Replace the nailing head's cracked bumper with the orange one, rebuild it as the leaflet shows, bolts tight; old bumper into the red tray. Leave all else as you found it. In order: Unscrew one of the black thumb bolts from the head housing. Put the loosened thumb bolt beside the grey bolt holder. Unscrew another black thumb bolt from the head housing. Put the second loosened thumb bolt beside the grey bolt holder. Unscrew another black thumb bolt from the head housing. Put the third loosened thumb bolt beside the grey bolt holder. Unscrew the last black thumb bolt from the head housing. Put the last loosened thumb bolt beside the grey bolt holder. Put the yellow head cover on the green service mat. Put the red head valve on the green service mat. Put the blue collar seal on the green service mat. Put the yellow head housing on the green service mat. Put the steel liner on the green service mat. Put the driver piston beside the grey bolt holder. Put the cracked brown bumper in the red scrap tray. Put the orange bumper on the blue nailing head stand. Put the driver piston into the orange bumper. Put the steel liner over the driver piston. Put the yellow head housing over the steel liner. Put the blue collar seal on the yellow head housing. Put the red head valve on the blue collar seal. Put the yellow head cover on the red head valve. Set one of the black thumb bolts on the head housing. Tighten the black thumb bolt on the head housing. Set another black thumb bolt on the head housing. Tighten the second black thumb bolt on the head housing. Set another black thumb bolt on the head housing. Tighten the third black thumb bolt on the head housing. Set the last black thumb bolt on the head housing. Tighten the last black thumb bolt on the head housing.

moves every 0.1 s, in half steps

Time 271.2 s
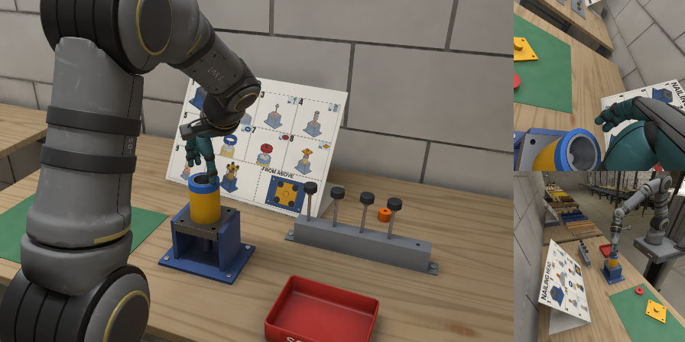C528 R481605441500600500450500587068t513499605i520579606m506580605e475522354

R503530501m500495500
R503530501t500504500i500496500m500495500
R502520499t500504500m500495500
Rt500504500i500496500m500495500
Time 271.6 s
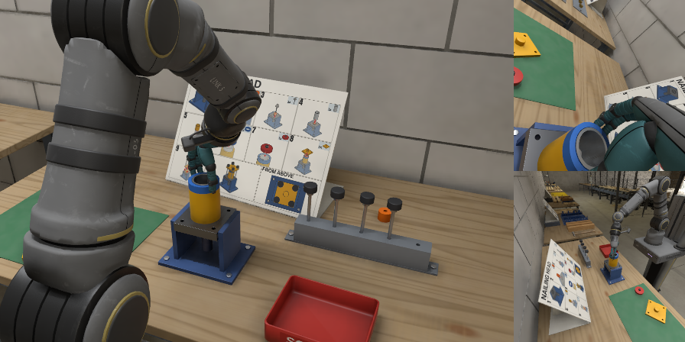C528 R481610441500600500450500587056t513505605i520574606m505573605e476523356

Rt500504500i500496500m500495500
Rt500499500m500501500
Rt500502500i500500499m500499500
Rt500510500i500497500m500495499
Rt501518499i500494500m500491499
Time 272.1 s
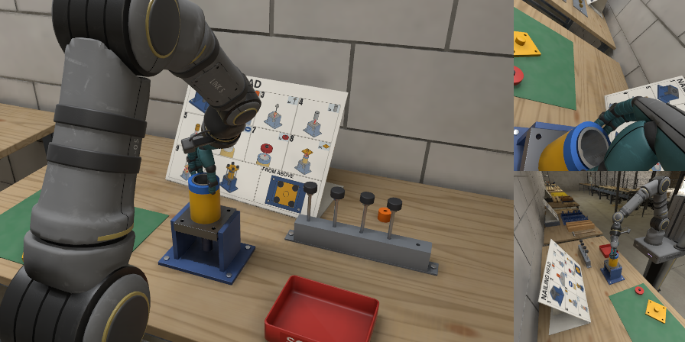C528 R481610441500600500450500587052t513507605i520572605m505571605e476523356

Rt501520498i499491500m500490498
Rt501520497i499490499m500489498
R501496502
R501480502
R498460501
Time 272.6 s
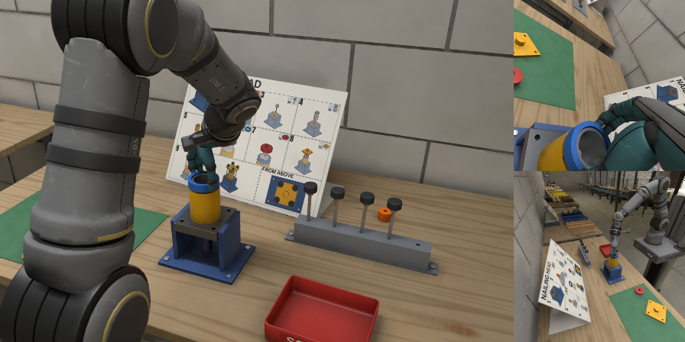C528 R481609441500600500450500587051t513508604i520572605m506571605e476523356

R490440504500498500500
R476436508500494500500
R447460517500488500500
R420492527500482500500
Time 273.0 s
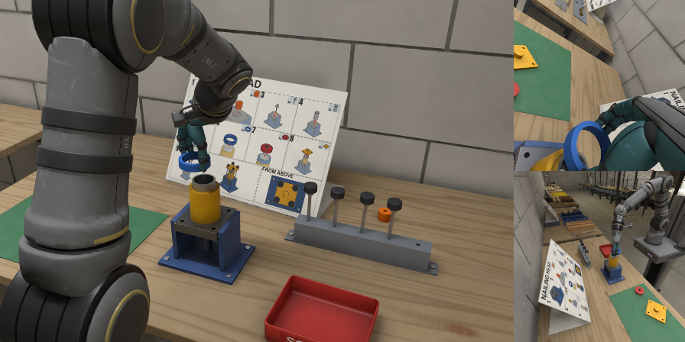C528 R475600443500600500447500585051t513508604i520572605m506571605e473521353

R401530531500476500500
R398552533500476500500e487522551
R404572532500478500500e488528560
R409584528500480500500e490534563
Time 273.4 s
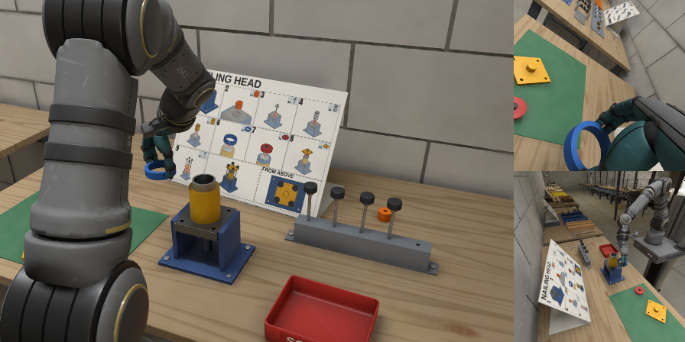C528 R458609449500600500435501576051t513508604i520572605m506571605e471524361

R417592526501480502500e495540567
R421596524501480502500
R422596526501480502500
R423596524500482500500
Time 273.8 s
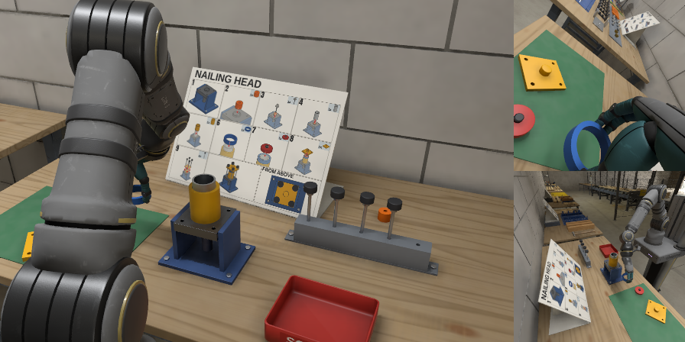C528 R444625453500600499427500568051t513508604i520572605m506571605e470532373

R431598522500484500500
R444600516503488501500
R467598511503492501500
R484588505
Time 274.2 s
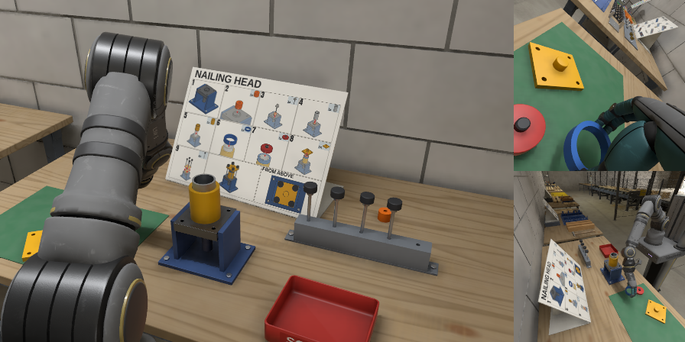C528 R434643456500600500422500563051t513508604i520572605m506571605e469543383

R498566501
R502546499
R503522501
hold
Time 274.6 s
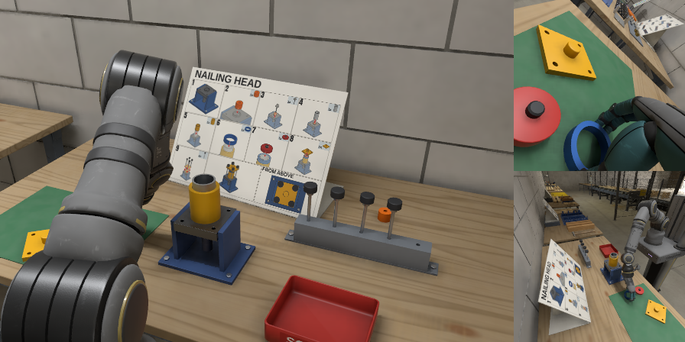C528 R434651456500600500422500562051t513508604i520572605m506571605e471550387

hold
R502500499
hold
Rt501515499i499493500m500492499
Rt500505500i500498500m500497500
R502498499500498500500t500499500i500501500m500501500
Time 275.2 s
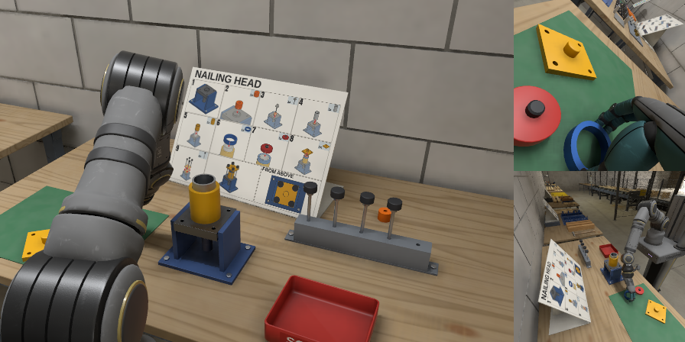C528 R434651456500600500422500562052t513507604i520572605m506571605e471550387

Rt500499500i500501500m500501500
Rt500498500i500502500m500502500
R502490499t500498500i500502500m500502500
R502482499t500494500i500505500m500506500
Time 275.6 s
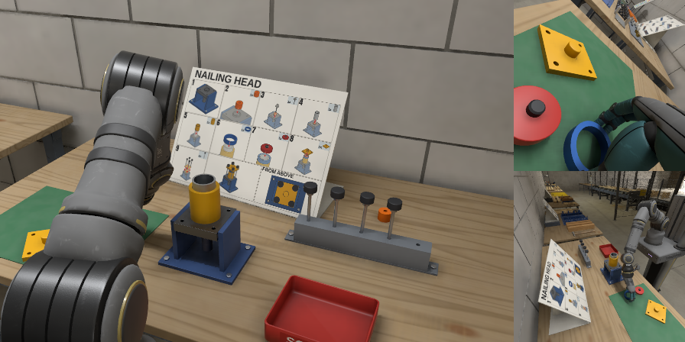C528 R434651456500600500421500562056t512505604i520574605m506573605e471550387

R502472499t500494500i500505500
R500468500t500496500
R501474502
hold
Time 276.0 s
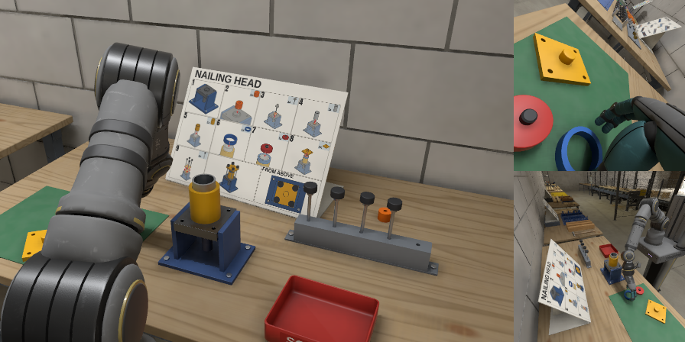C528 R434646456500600500421500562066t512500604i520579605m506578605e470547385

hold
R502498499
hold
R502494499t500498500i500503500m500503500
R503476498t500497500
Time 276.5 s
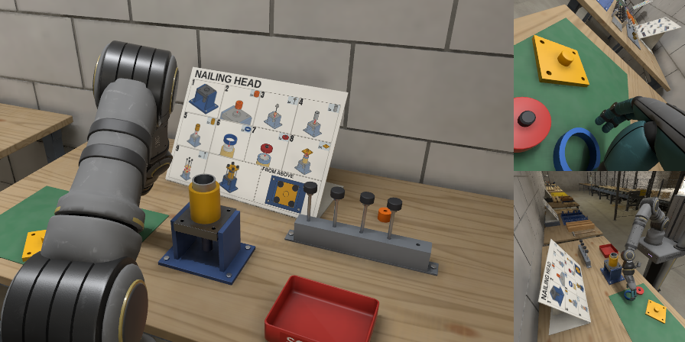C528 R434645456500600500421500562069t512499604i520580605m506580605e470546385

R508452497
R525424491500506500500
R545402486498512501500
R569392478498516501500
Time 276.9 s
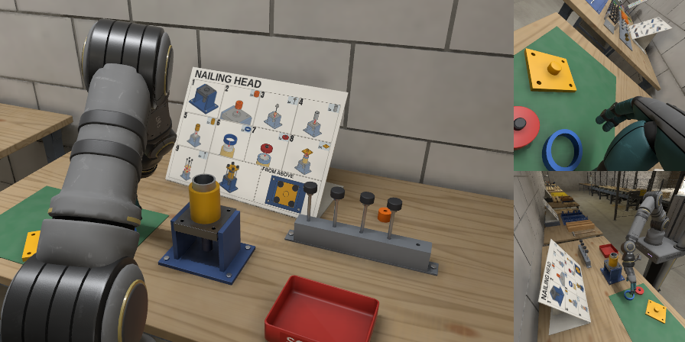C528 R439632455500600500424500565072t512497604i520582605m506581605e470539380

R580392473498518501500e502432428
R586394472500520500500
R589396473500522500500
R597406470500524500500
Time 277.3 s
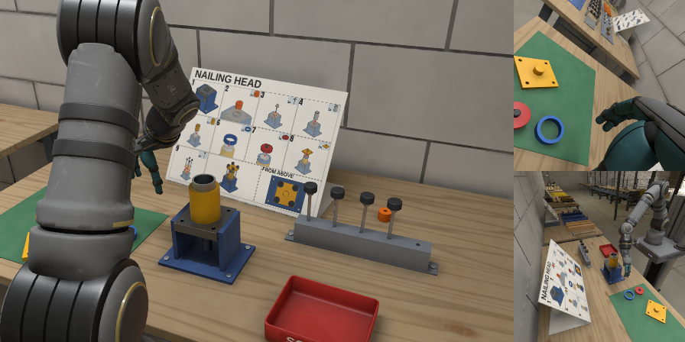C528 R453614450500600501432499574072t512497604i520582605m506581605e471528367

R606420466497524499500
R616444463497528499500
R619464463497528499500
R603486469500524500500
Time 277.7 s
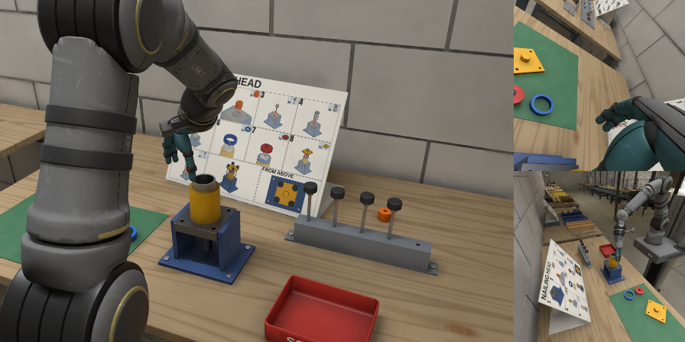C528 R473604444500600500445500584072t512497604i520582605m506581605e473522357

R579498476500518500500
R547504485500510500500
hold
hold
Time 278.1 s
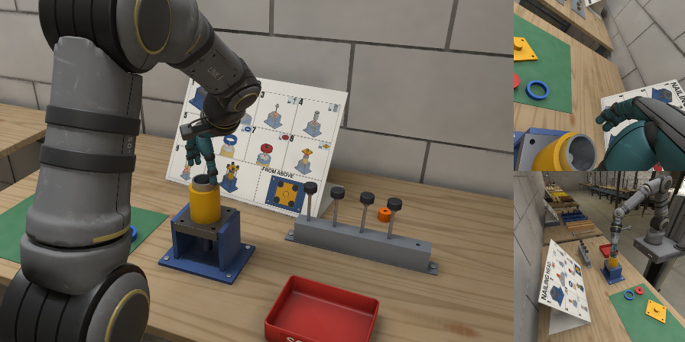C528 R481604441500600500450500587072t512497604i520582605m506581605e474522354

hold
hold
R500512500t500505500i500494500m500495500
R500528500
R502544499t500505500i500494500m500495500
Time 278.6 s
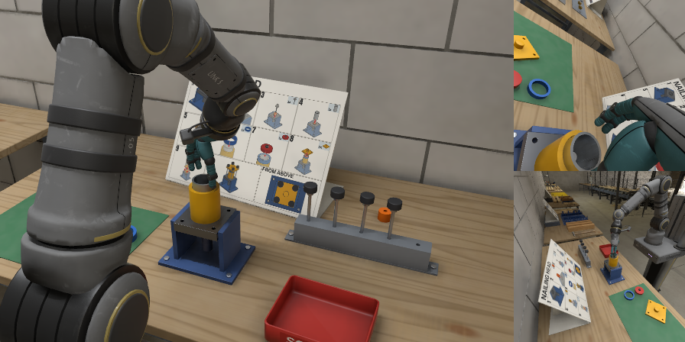C528 R481607441500600500450500587063t513501605i520577605m506577605e475522355

R503548501t500505500i500494500m500495500
R503548501t500505500i500494500m500495500
R503540501t500505500i500494500m500495500
R502528499t500504500i500499500m500495500
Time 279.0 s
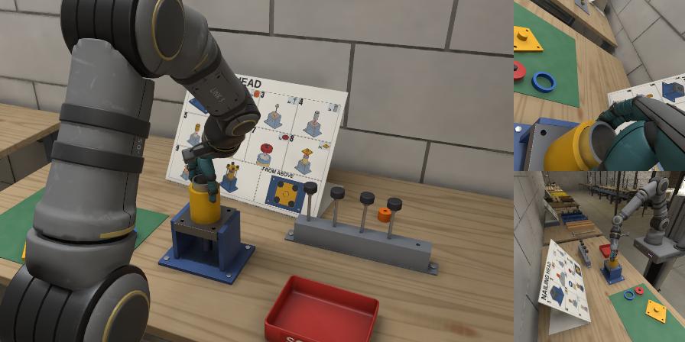C528 R481615442500600500450500587054t512505605i520572605m506572605e477524359

Rt500499500m500495500
Rt500504500i500497500m500498500
Rt501513499i499492500m500495499
Rt501523498i499489500m500492499
Rt502523497i499489499m500490498
Rt502524497i499487499m500489498
R500496500
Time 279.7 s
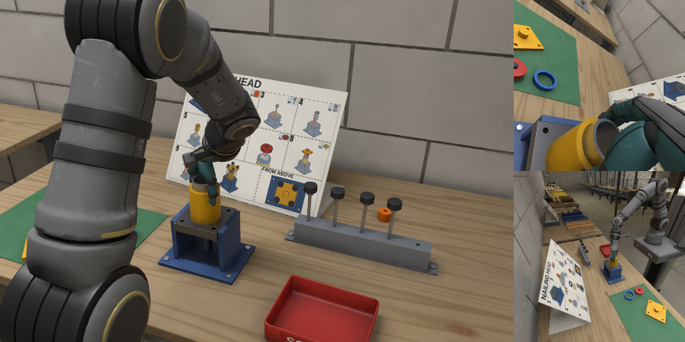C528 R481616441500600500450500587051t512507604i520571605m505570605e477524359

R500478500
R500456500
R503424501
R503404501
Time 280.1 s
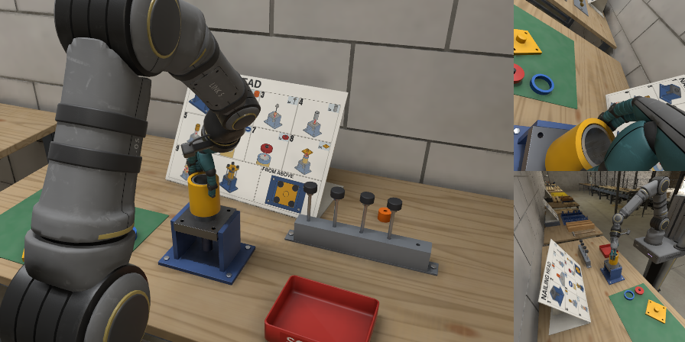C528 R481610441500600500450500587051t512507605i520570605m506570605e476523357

R501390502
R497392502
R482412513500496500500
R464444529500492500500
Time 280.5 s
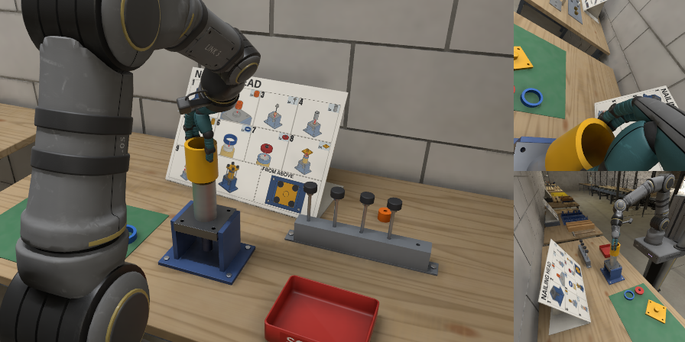C528 R480592442500600500450500587051t512507605i520570605m506570605e473520350

R439490550498486501500
R424530564498484501500
R419564567500482500500
R423584562500484500500
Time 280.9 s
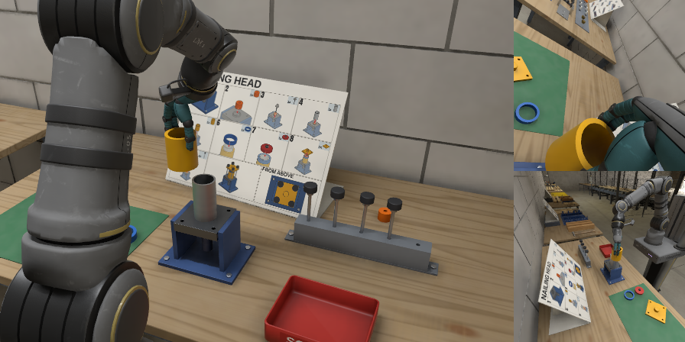C528 R468594452500600499442501582051t512507605i520570605m506570605e472524359

R427596557503484501500
R429600556503484501500
R432602557503484501500
R431602555501484502500e485570578
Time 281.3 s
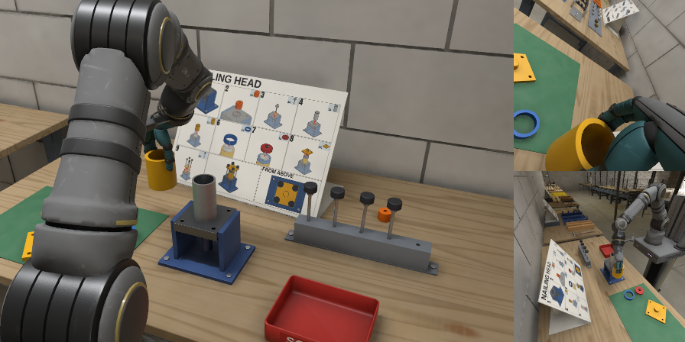C528 R456611462500600499435500576051t512507605i520570605m506570605e472532373

R433602556500486500500
R434600553502486499500
R445600544503488501500
R457596534503490501500
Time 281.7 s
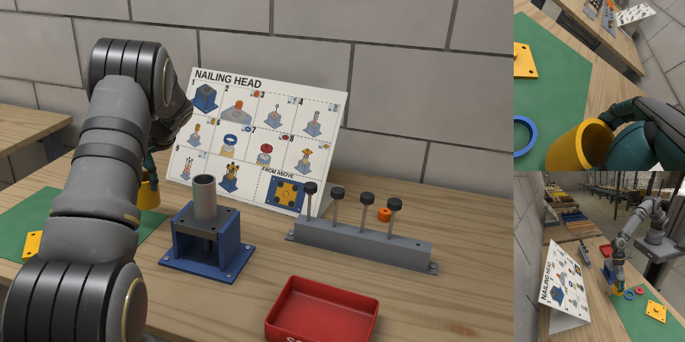C528 R444629471500600499428501570051t512507605i520570605m506570605e469547385

R477576519
R491552508
R501526502
hold
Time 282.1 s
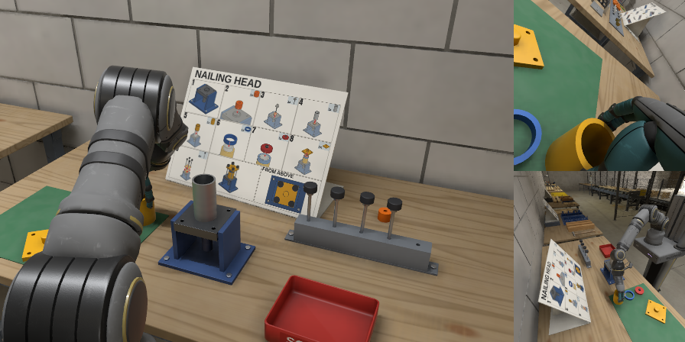C528 R441640473500600500427500568051t512507605i520570605m506570605e468555390

hold
R502500499
hold
Rt502518498i499491499m500492499
R502500499500498500500t500506500i500497500m500497500
Rt500499500i500501500m500501500
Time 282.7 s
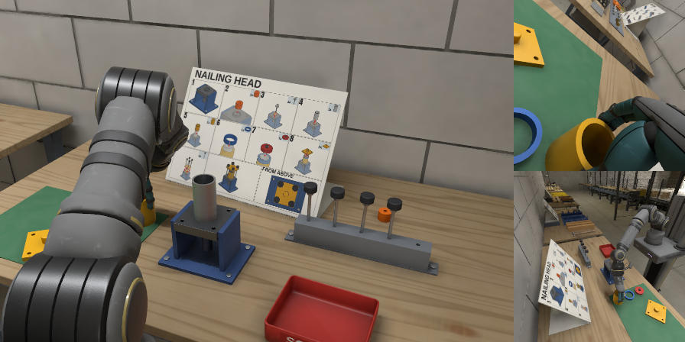C528 R441640473500600500426500568052t513506605i520571605m506570605e468555390

Rt500499500i500501500m500501500
R502498499t500498500i500502500m500502500
R502488499t500498500i500502500m500502500
R500474500t500495500i500506500m500507500
R500458500t500495500i500506500m500507500
